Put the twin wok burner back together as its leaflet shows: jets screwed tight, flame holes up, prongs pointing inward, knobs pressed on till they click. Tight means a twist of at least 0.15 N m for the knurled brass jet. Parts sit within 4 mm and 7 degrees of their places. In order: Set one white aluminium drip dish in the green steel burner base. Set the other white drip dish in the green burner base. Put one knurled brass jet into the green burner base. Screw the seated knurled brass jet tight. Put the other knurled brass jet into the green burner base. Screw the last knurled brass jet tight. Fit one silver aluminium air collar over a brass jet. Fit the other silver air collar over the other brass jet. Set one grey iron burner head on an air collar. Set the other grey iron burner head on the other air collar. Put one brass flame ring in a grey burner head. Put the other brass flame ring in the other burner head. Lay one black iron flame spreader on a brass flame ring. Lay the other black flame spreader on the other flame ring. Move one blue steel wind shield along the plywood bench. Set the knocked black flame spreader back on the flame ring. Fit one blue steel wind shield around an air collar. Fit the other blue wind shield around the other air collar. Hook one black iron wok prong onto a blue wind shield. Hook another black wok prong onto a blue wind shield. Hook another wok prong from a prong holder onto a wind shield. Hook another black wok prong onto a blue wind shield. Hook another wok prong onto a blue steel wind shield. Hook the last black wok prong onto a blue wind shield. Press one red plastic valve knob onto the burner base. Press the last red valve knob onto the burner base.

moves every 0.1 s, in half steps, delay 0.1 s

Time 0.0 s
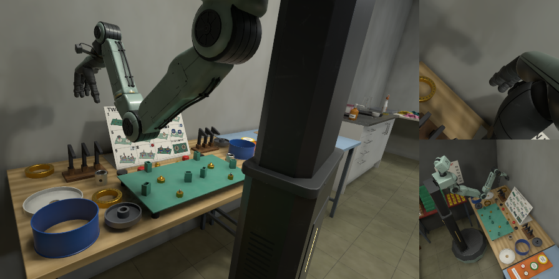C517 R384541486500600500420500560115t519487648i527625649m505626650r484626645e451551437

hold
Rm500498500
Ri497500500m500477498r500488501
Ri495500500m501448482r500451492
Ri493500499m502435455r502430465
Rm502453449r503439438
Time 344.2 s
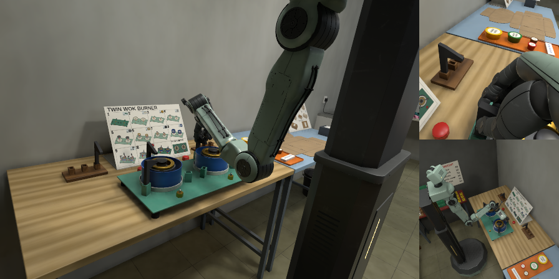C517 R497587530472590534575498566012t519540649i530571650m507571650r486551567e544572426

Rt501498500r500497508
R500496500r500499507
R500476500r500500505
R500454504r500500504
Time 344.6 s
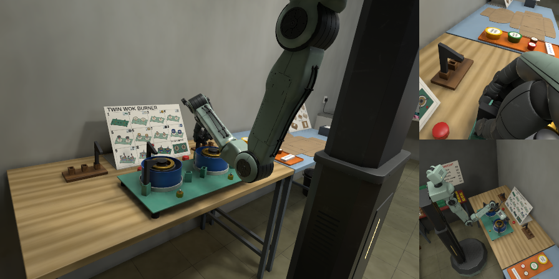C517 R497587530472590534575498566019t520537649i530575650m508575650r487548576e543572426

R500442526499500497500
R499444552493500495500
R499468578491500492500
R498494595490500489500
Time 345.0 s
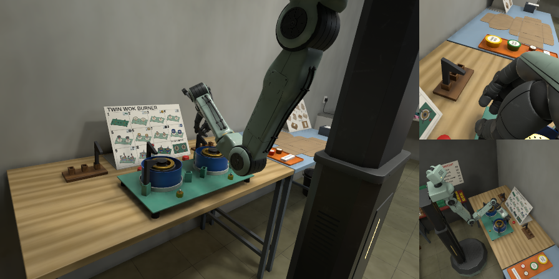C517 R497575535473591533575498566019t520537649i530575650m508575650r487548579e538569435

R498508600489500491500
R498512600491502492500
R499516598491502490500
R501518594491500490500
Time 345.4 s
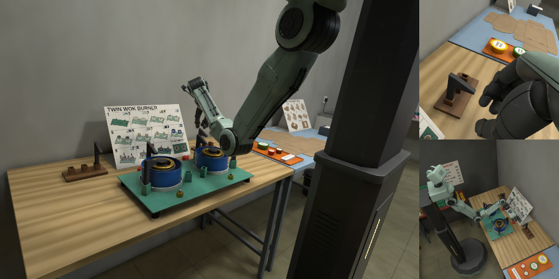C517 R497576557480595524575499566019t520537649i530575650m508575650r487548579e530560453

R499518587492500492500
R498516580494500493500
R499514574494500493500
R499512567494500493500
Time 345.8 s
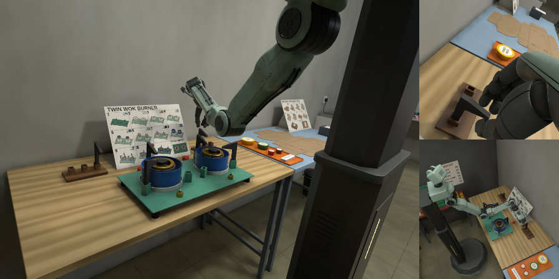C517 R498580576487598517575498566019t520537649i530575650m508575650r487548579e524548470

R499510552496500494500
R500506526
R499502506
hold
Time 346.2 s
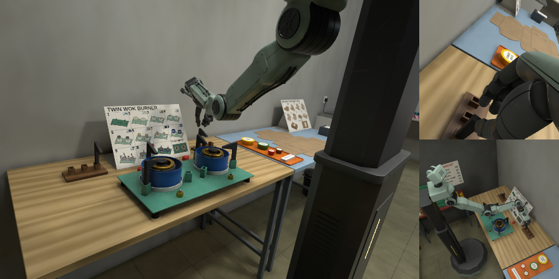C517 R498582587491599513575498566019t520537649i530575650m508575650r487548579e521537480

hold
hold
hold
R499504502
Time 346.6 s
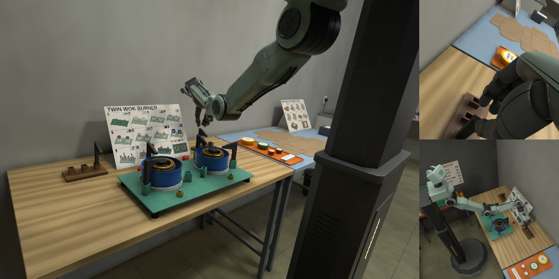C517 R498582587491599514575498566019t520537649i530575650m508575650r487548579e521537480

hold
hold
R499522497
R499546497
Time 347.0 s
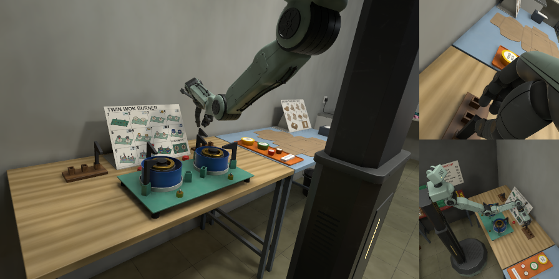C517 R498582587491599514575497566019t520537649i530575650m508575650r487548579e521537480

R501554498502502501500
R501546498
R501528498
hold
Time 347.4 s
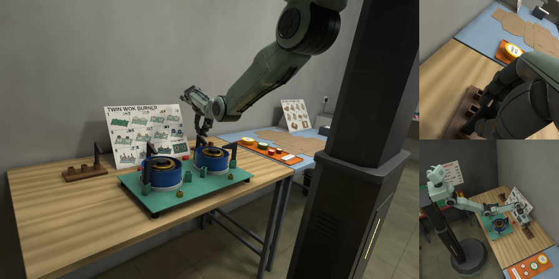C517 R498593587491599514576497565019t520537649i530575650m508575650r487548579e522538479

R500498500
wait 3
R500498500
hold
hold
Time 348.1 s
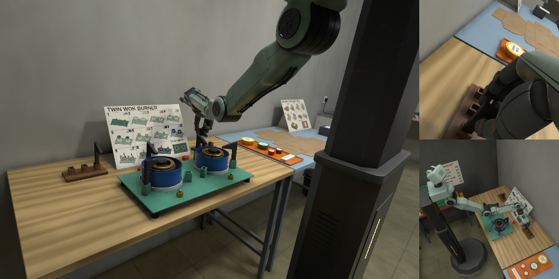C517 R498594587491598515576497565019t520537649i530575650m508575650r487548579e522538479

hold
Rt500504500i500497500m501496500
Rt500505500i500495500m501494500
R501498498t500505500i500495500
Rt500505500i500495500m500494499
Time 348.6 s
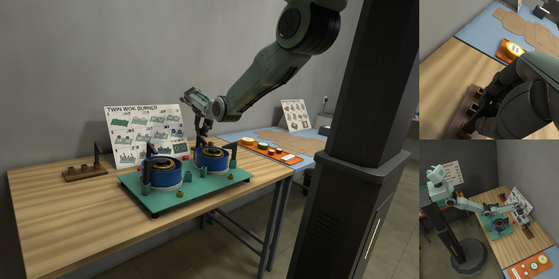C517 R498594587491598515576497565011t520541649i530572650m509571651r487548579e522538479

R500500500t499500500i500495500m499498499
Rt500501500i500499500m499498499
Rt501513496i499495498m499493497r500500499
Rt503526491i498491496m499489495r500500496
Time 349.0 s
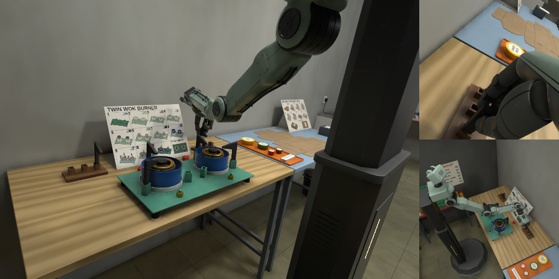C517 R498594587491598515576497565010t519540649i531569650m508569650r487548579e522539478

Rt504533486i497486494m499485493
Ri498486494r500500496
Ri498485494m499484492r500500497
Rr500500497
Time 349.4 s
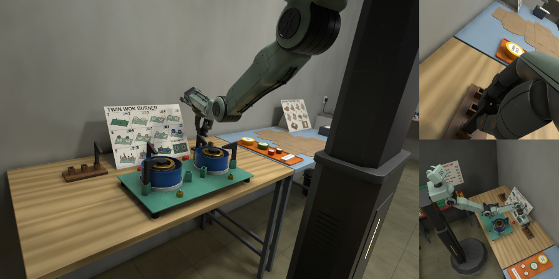C517 R498594587491598515576497565006t520544648i531568650m508568650r487548575e522539478

Rr500501497
Rr500501497
hold
Rr500501497
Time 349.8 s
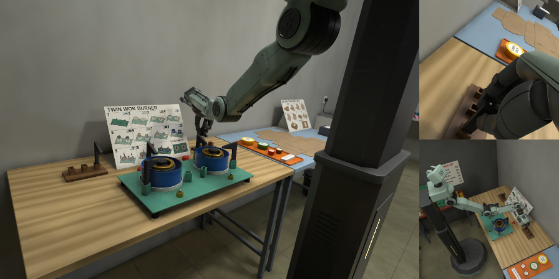C517 R498594587491598515576497565006t520543648i531568650m508568650r487549571e522539478

hold
R500494500
R500484500t503530487r500502498e500484500
R500466500e500466500
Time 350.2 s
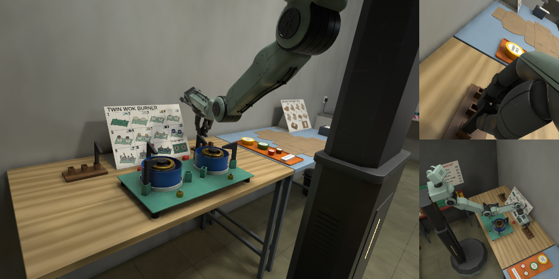C517 R498593587491599515576497565006t520543648i531568650m508568650r486550569e522539478

R500450500e500456500
R501442498e500458500
R501446498e500460500
R500454500e500460500
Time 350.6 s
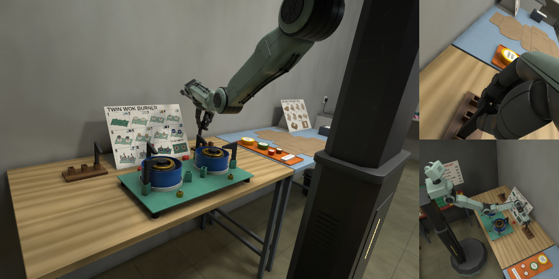C517 R498582587491598515576497565006t520543648i531568650m508568650r486552567e522530478

R500460500e500460500
R500458500e500460500
R501460498e500460500
R501466498e500458500
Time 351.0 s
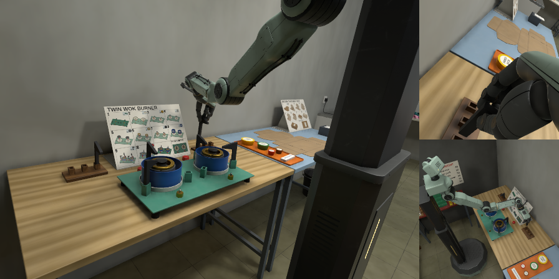C517 R498574587491598515576497565006t520543648i531568650m508568650r486552567e522521478

R500480500e500468500
hold
hold
Ri497484493
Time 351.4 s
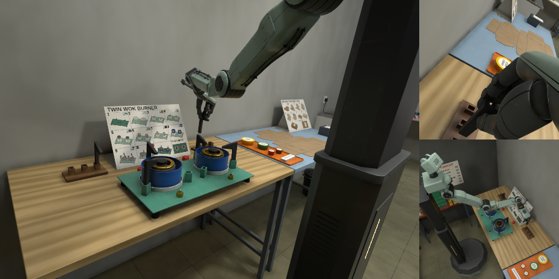C517 R498570587491598515576497565006t520543648i531568650m508568650r486552567e522515479

hold
hold
R493494482500490500500
R485492465500480500500
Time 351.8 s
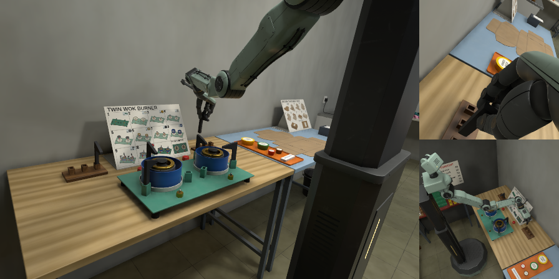C517 R497570587491598515575497566006t520543648i531568650m508568650r486552567e522515478

R481494448498472499500
R478490440498466499500
R477490438500464500500
R476490440500464500500
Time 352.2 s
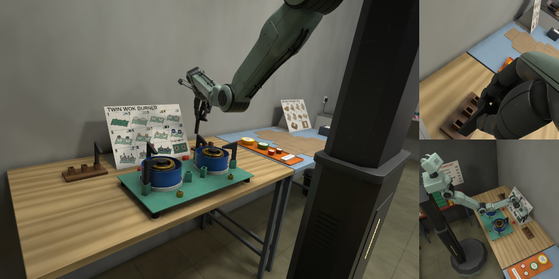C517 R493569575488599512558497581006t520543648i531568650m508568650r486552567e525526468

R477492438498464499500
R479492438497464501500
R480492439497464501500
R483492438500464500500
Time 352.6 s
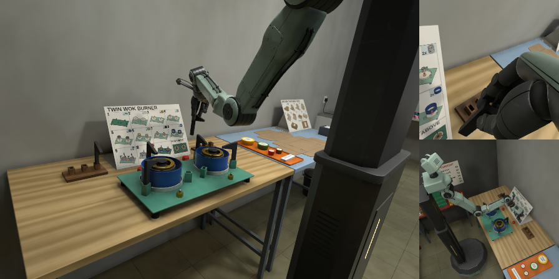C517 R488567561486599508533497594006t520543648i531568650m508568650r486552567e530536456

R487492440500464500500
R489492439498464499500
R491490440498464499500
R493492440497464501500
